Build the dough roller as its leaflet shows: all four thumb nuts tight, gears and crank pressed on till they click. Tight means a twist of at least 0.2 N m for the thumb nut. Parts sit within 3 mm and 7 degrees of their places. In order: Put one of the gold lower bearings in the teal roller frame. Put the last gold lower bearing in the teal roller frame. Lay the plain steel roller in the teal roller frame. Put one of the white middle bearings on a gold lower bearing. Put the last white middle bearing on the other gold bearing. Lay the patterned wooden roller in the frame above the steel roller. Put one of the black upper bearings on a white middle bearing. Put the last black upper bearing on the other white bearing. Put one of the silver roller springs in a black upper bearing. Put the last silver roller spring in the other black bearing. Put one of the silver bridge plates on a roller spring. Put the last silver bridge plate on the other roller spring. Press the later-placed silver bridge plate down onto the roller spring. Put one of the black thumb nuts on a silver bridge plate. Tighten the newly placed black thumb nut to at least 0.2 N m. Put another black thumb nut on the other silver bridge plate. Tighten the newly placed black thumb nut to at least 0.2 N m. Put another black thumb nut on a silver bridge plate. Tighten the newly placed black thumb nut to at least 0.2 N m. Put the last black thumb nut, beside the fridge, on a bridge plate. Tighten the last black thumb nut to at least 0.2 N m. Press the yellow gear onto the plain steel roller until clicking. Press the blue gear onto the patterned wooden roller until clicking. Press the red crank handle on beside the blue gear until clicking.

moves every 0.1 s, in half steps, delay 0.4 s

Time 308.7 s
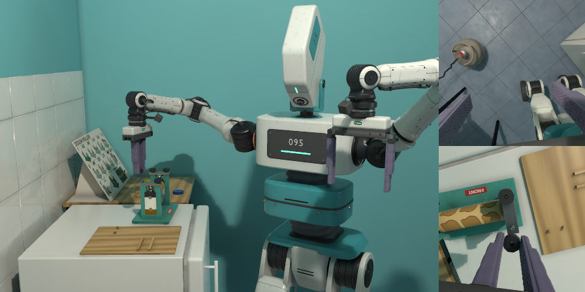C511 R430607676500600499465499406025e482555727 L587583531500600500418500557128e658516555

R500504500
hold
hold
hold
R500502500
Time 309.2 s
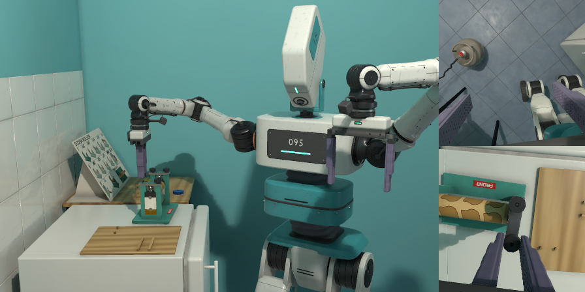C511 R432611675500600500491500400025e483555728 L587583531500600500418500557128e658516555

R500506500
R501510499
R501510499499498501500
R501510501
R501512501500500500500
R500510500
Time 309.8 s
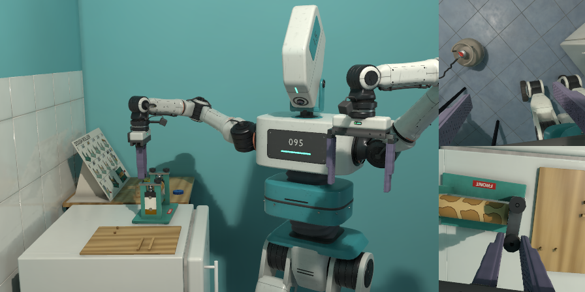C511 R432612675500600500491500400025e484555728 L587583531500600500418500557128e658516555

R500506500
R500502500
hold
hold
R500500500500548500500
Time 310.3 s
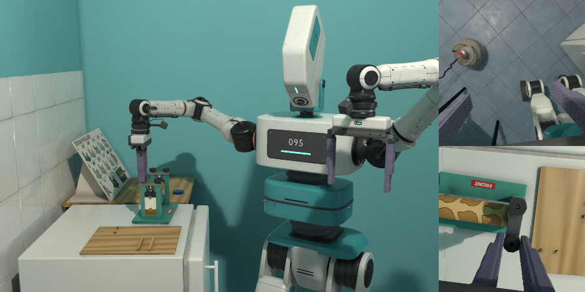C511 R432614675500600500491500400025e484555728 L587583531500600500418500557128e658516555

R500500500500594500500
R500500500500608500500
R500500500500610500500
R500500500500610500500e504488499
R500500500500610500500
R500500500500610500500
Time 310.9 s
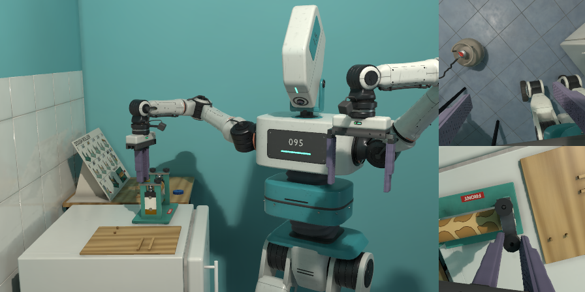C511 R432614675500600500440500420025e485552728 L587583531500600500418500557128e658516555

R500500500500610500500
R499500501500610500500
R499500501500610500500e506484497
R499500501500610500500
R500500500500610500500
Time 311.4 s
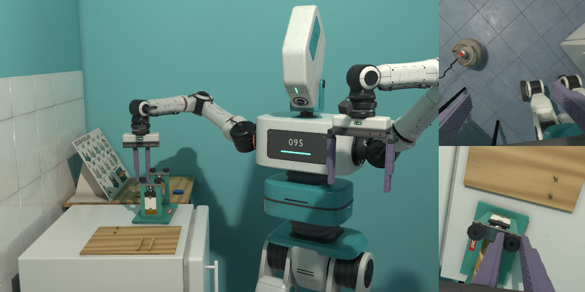C511 R432615675500600500401500513025e486548727 L587583531500600500418500557128e658516555

R500500500500610500500
R500500500500610500500
R499500501500610500500e506478492
R499500501500610500500
R500500500500610500500
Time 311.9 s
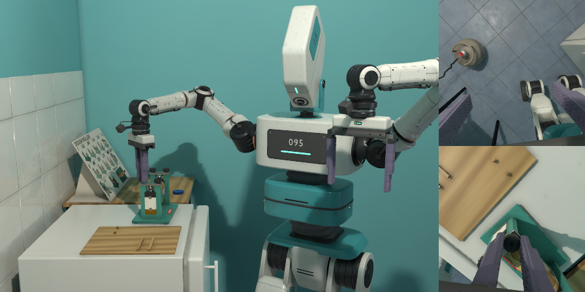C511 R432615675500600500463500593025e487542725 L587583531500600500418500557128e658516555

R500500500500610500500
R500500500500610500500
R500500500500610500500e508468482
R500500500500610500500
R500500500500610500500
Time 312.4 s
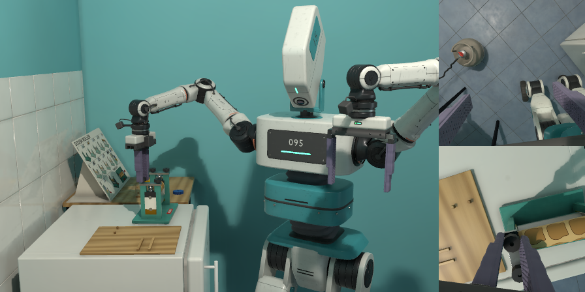C511 R432615675500600500554500584025e489536722 L587583531500600500418500557128e658516555

R500500500500610500500
R500500500500604500514e507468472
R500500500500564500509
hold
R500500500500502500500
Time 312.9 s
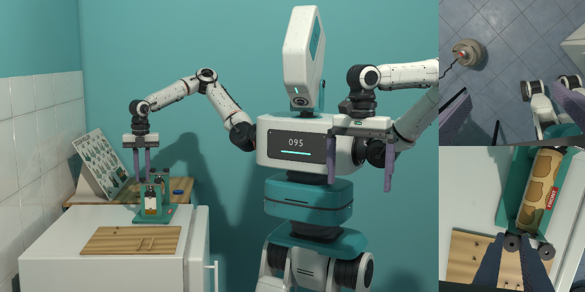C511 R432615675500600500600500494025e491526716 L587583531500600500418500557128e658516555

hold
hold
hold
hold
R500500500500454500500
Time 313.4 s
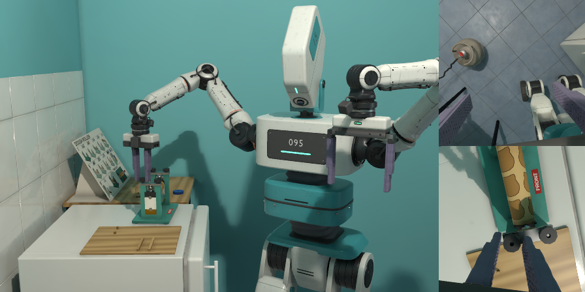C511 R432615675500600500590500457034e492521712 L587583531500600500418500557128e658516555

R500500500500408500500
R499500501500392500500
R499500501501390501500
R500500500501390501500
R501502501501392499500
R500502500501392499500e491538522
R500500500500392500500
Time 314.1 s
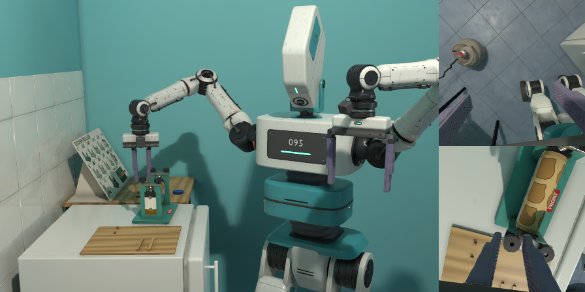C511 R432615675500600500595500531034e491528718 L587583531500600500418500557128e658516555

R500500500500392500500
R500500500500390500500
R500500500500390500500
R499500501501392501500
R500500500500392500500
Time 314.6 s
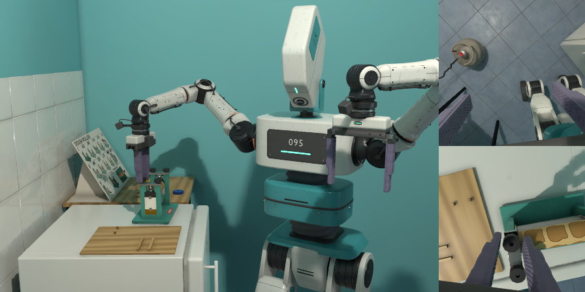C511 R432615675500600500531500595034e489536723 L587583531500600500418500557128e658516555

R500500500501392499500
R500500500500392500500e494526508
R500502500500390500500
R500500500500390500500
R500500500500392500500
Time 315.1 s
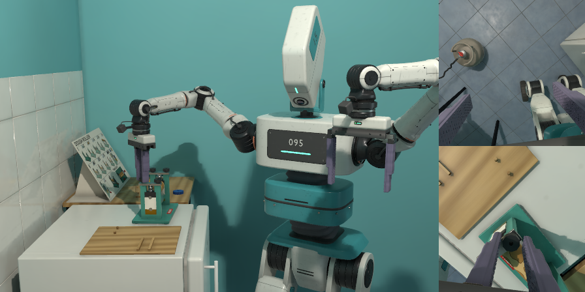C511 R432615675499600500426499567034e487544726 L587583531500600500418500557128e658516555

R499500499500392500500
R500500500501390499500e491522503
R500500500503390500500
R500500500501392501500
R501500499500392500500
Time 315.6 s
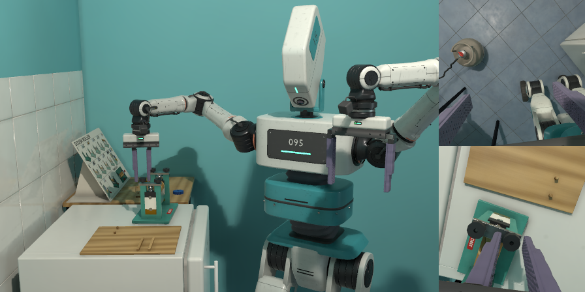C511 R432615675499600499405499469034e486550728 L587583531500600500418500557128e658516555

R500500500500398500466
R499500501501438499500
R500500500501480499500
hold
hold
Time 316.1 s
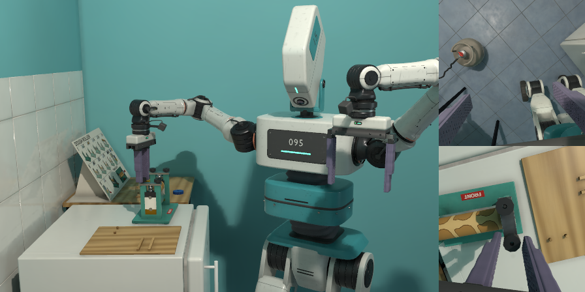C511 R432615675499600499469499405034e485553728 L587583531500600500418500557128e658516555

hold
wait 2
R501500501500546500500e503502503
R501500501500592500500
R501500501500608500500
R501500501499610501500
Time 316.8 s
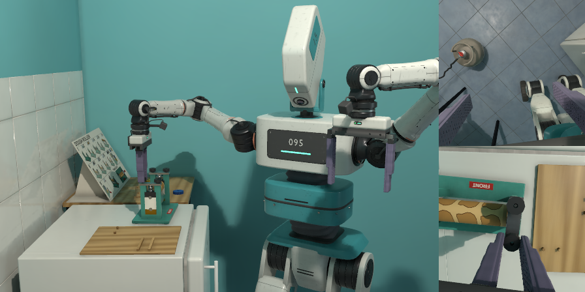C511 R432615675500600500486500401025e484554728 L587583531500600500418500557128e658516555

R501500501500608500500
R501500501500608500500e507484499
R501500501499610501500
R501500501500610500500
R501500501500608500500e506484497
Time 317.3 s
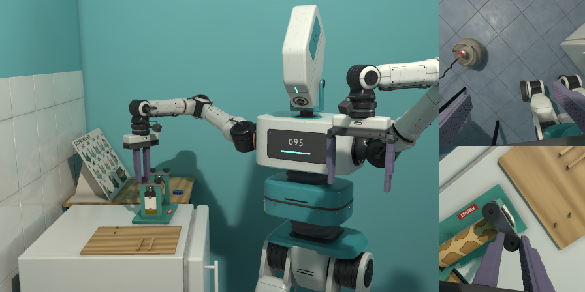C511 R432615675500600500415500447025e486551728 L587583531500600500418500557128e658516555

R500500500500608500500
R500500500500610500500
R500500500499610501500
R500500500500610500500
R500500500500610500500e505480493
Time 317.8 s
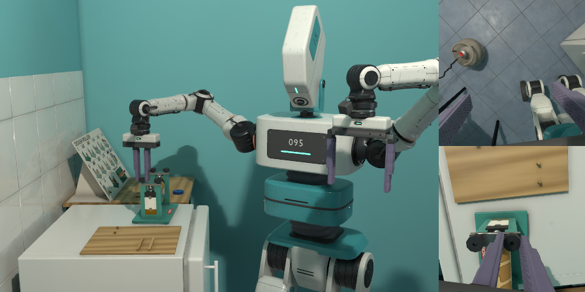C511 R432615675500600500411500546025e487546727 L587583531500600500418500557128e658516555

R499500501500608500500
R499500501500608500500
R499500501500610500500
R499500501500610500500
R499500501500608500500
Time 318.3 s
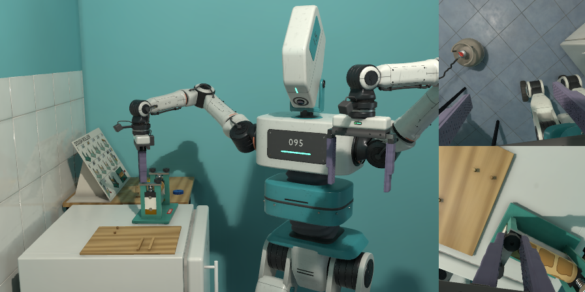C511 R432615675500600500496500600025e488539724 L587583531500600500418500557128e658516555

R499500501500608500500
R500500503500610500500e508468479
R500500503500610500500
R500500503500610500500
R500500503500602500515
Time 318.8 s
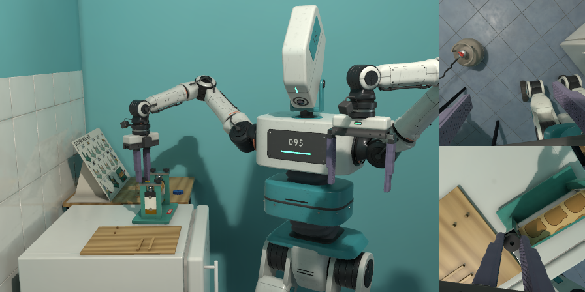C511 R432615675500600500578500562025e490532720 L587583531500600500418500557128e658516555

R500500503500562500509e505482485
R500500503500522500500
hold
R500500500
hold
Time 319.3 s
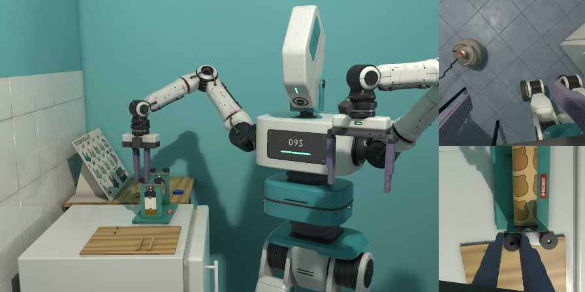C511 R432615675500600500592500460025e492522712 L587583531500600500418500557128e658516555

hold
hold
hold
hold
R500500500500452500500
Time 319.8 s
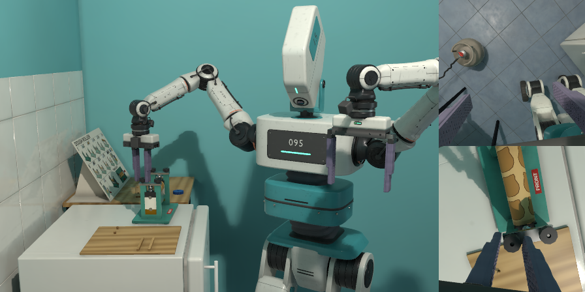C511 R432615675500600500590500456034e492522713 L587583531500600500418500557128e658516555

R500500500500406500500
R500500500500392500500
R500500500501392501500
R500500500501392501500
R500500500501392499500e489540524
R500502500501390499500
R500502500500390500500
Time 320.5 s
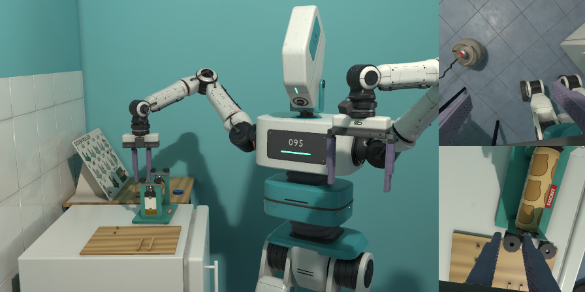C511 R432615675500600500598500521034e490529719 L587583531500600500418500557128e658516555

R500500500500392500500
R500500500500392500500
R500500500500392500500
R500500500501392501500
R501500499501390501500
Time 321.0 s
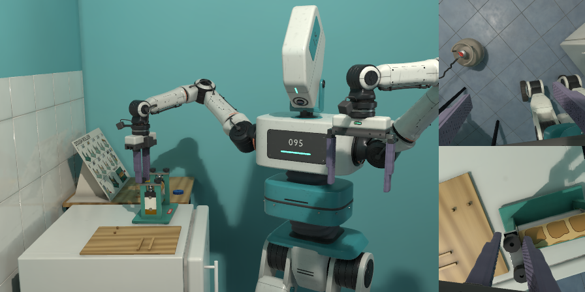C511 R432615675500600500531500595034e488538724 L587583531500600500418500557128e658516555

R500500500501390499500e493528510
R500500500501392499500
R500500500500392500500
R500500500500390500500
R500500500500390500500
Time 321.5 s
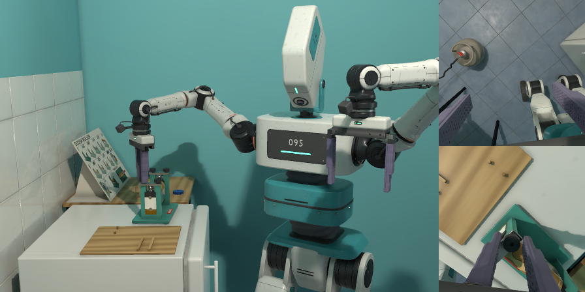C511 R432615675499600500433499574034e487545726 L587583531500600500418500557128e658516555

R500500500501392499500
R500500500501392499500e493522504
R500500500500392500500
R500502500500392500500
R500500500501390501500
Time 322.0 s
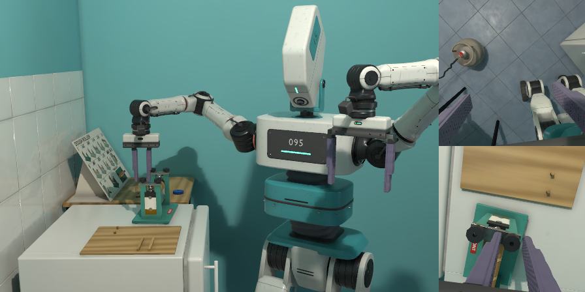C511 R432615675499600499402499479034e486550728 L587583531500600500418500557128e658516555

R500500500501398501466
R501500501501438499500
R500500500501478499500
hold
hold
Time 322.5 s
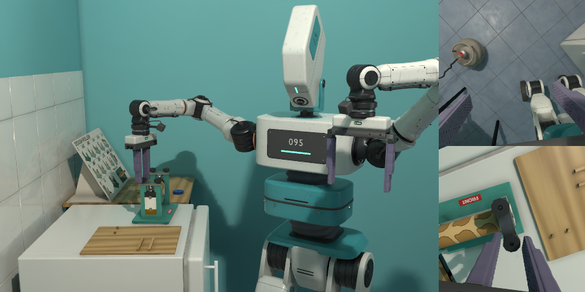C511 R432615675499600499469499405034e485554729 L587583531500600500418500557128e658516555

hold
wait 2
R499500501500548500500e501502501
R499500501500594500500
R499500501500608500500
R499500501499608501500
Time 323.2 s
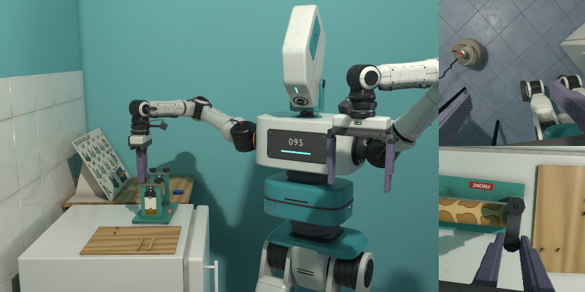C511 R432615675500600500487500401025e484554728 L587583531500600500418500557128e658516555

R499500501499610501500
R499500501500610500500e504488499
R499500501500610500500
R499500501499610501500
R499500501499608501500
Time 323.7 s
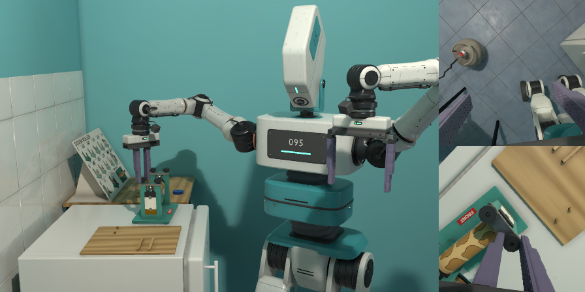C511 R432615675500600500410500456025e486551728 L587583531500600500418500557128e658516555

R499500501500608500500
R499500501500610500500e504482496
R499500501500610500500
R499500501499610501500
R500500503499610501500
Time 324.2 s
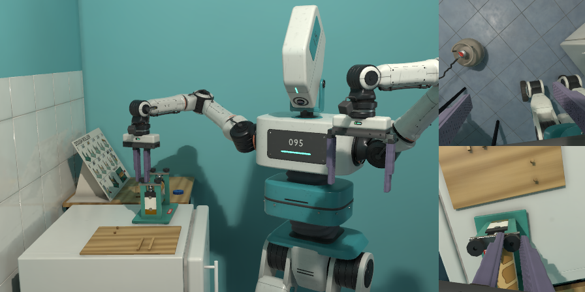C511 R432615675500600500417500555025e487546727 L587583531500600500418500557128e658516555

R500500500500608500500
R500500500500608500500e506476489
R500500500500610500500
R501500501500610500500
R501500501499610501500
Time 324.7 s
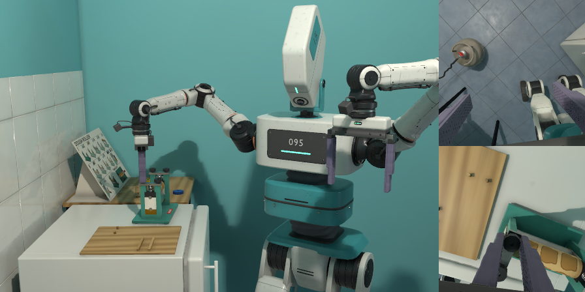C511 R432615675499600500496500600025e488541725 L587583531500600500418500557128e658516555

R500500500499610501500
R500500500500608500500e505470482
R500500500499608501500
R500500500499610501500
R500500500500602500514
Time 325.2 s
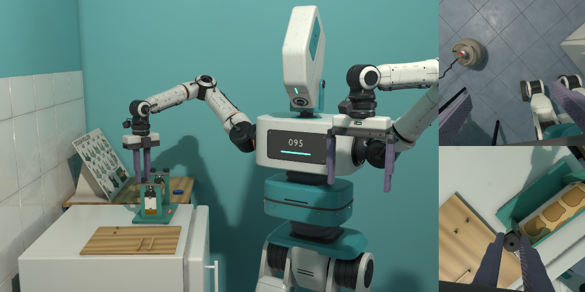C511 R432615675500600500590500544025e490530719 L587583531500600500418500557128e658516555

R500500500500562500509
hold
R500500500500502500500
hold
hold
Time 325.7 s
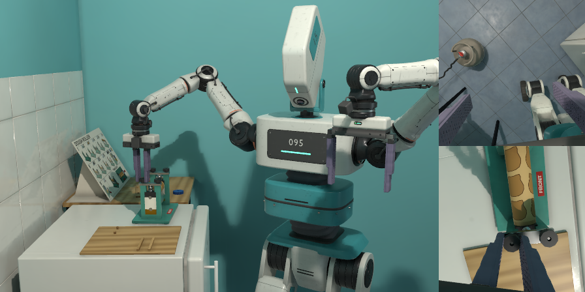C511 R432615675500600500590500457026e491522713 L587583531500600500418500557128e658516555

R499500501500454500500
R499500501500408500500
R501502501500392500500e493542534
R501500501500390500500
R500500500500390500500
R500500500501392501500
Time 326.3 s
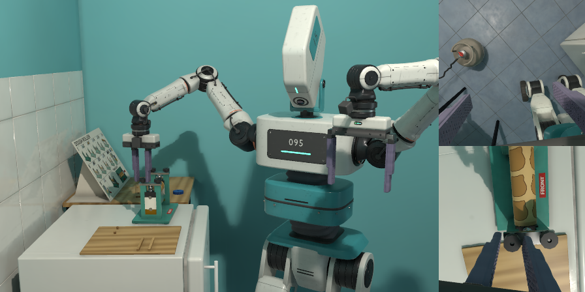C511 R432615675500600500599500489034e491525716 L587583531500600500418500557128e658516555

R500500500501392501500
R500500500500392500500
R499500499500392500500e490536515
R500500500501390501500
R500502500501390501500
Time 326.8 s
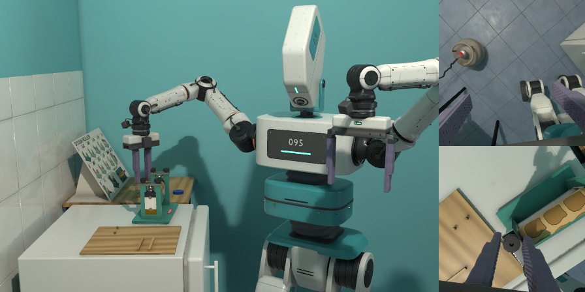C511 R432615675499600500559501581034e489535723 L587583531500600500418500557128e658516555

R500502500501392499500
R500500500501392499500
R500500500500392500500
R500500500500390500500e497524508
R501500501500390500500
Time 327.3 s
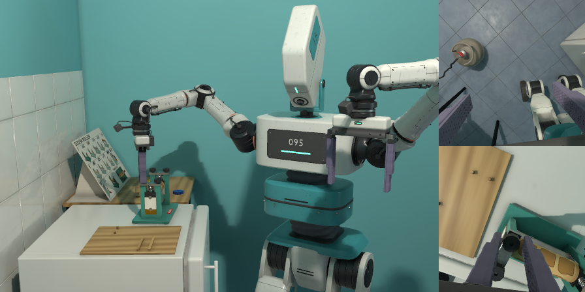C511 R432615675499600500460500591034e487543726 L587583531500600500418500557128e658516555

R500500500500392500500
R500500500501392501500
R500500500501390501500e491524503
R500500500501390499500
R500500500500392500500
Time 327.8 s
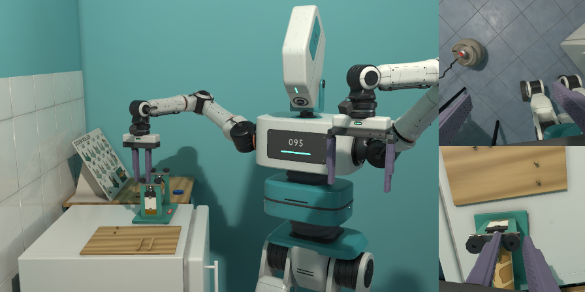C511 R432615675500600499401500511034e486549728 L587583531500600500418500557128e658516555

R500500500500392500500
R500500500501392501500
R500500500503398500466
R500500500501436499500
hold
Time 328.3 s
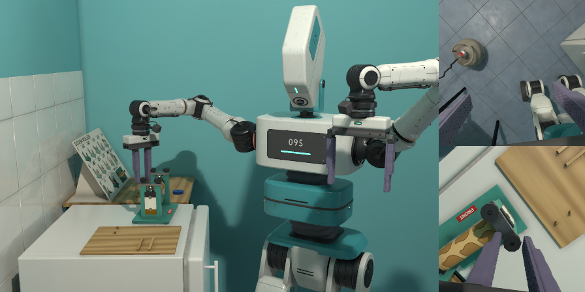C511 R432615675499600499441499419034e485554729 L587583531500600500418500557128e658516555

R500500500500498500500
hold
hold
hold
hold
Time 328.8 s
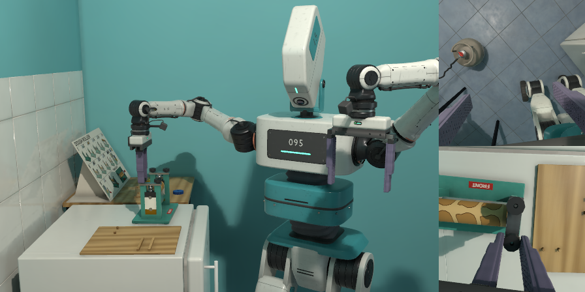C511 R432615675500600500486500401025e484555728 L587583531500600500418500557128e658516555

R501500501500546500500e501500501
R500500503500594500500
R500500503500608500500
R500500503500610500500
R501500501500610500500
R501500501500610500500e504488499
R501500501500610500500
R501500501500610500500
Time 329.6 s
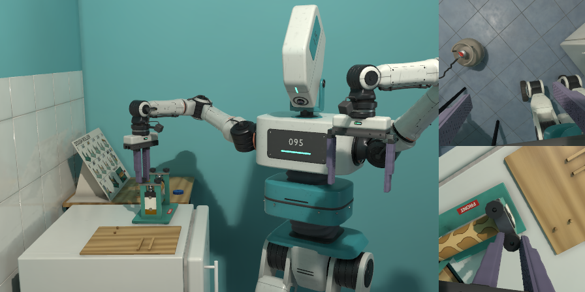C511 R432615675500600500421500438025e485552728 L587583531500600500418500557128e658516555

R501500501500610500500
R501500501500610500500
R501500501500608500500e504484496
R501500501499608501500
R501500501499610501500
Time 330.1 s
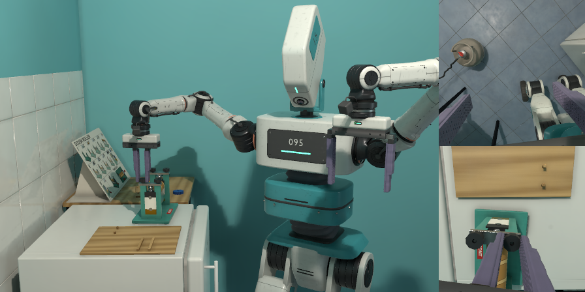C511 R432615675500600500407500538025e486547727 L587583531500600500418500557128e658516555

R500500500500610500500
R500500500500608500500
R500500503500608500500
R500500503500610500500e506476489
R499500501500610500500
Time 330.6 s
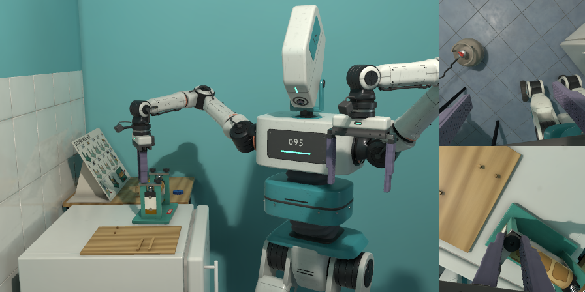C511 R432615675499600500486500599025e488541725 L587583531500600500418500557128e658516555

R499500501500610500500
R499500501500610500500
R500500503499608501500
R500500503499608501500e509468481
R500500503500610500500
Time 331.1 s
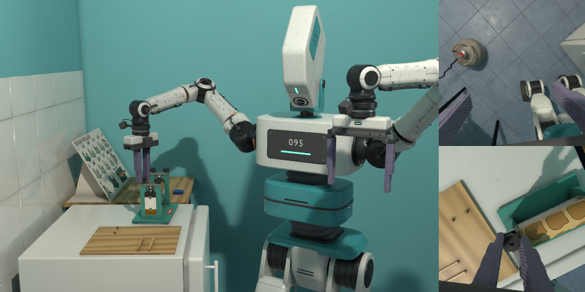C511 R432615675500600500579500561025e489533721 L587583531500600500418500557128e658516555

R500500503500602500514
R500500503500562500509
R500500503500522500500
hold
hold
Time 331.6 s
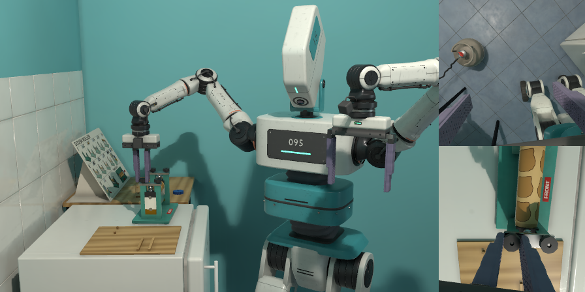C511 R432615675500600500594500465025e491524715 L587583531500600500418500557128e658516555

hold
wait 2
R501500499500454500500
R501500499500406500500e492538529
R500500500500392500500
R499500501500392500500
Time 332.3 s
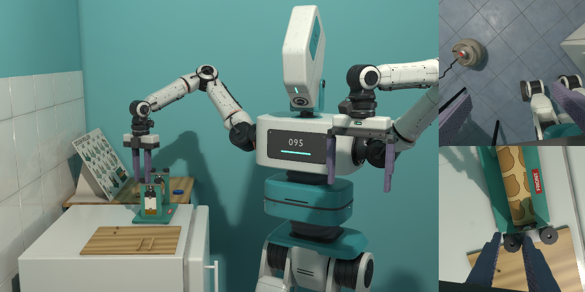C511 R432615675500600500590500456034e491523714 L587583531500600500418500557128e658516555

R500500500500390500500
R500500500501390501500
R499502501501392501500
R500502500501392499500e490536515
R500500500501392499500
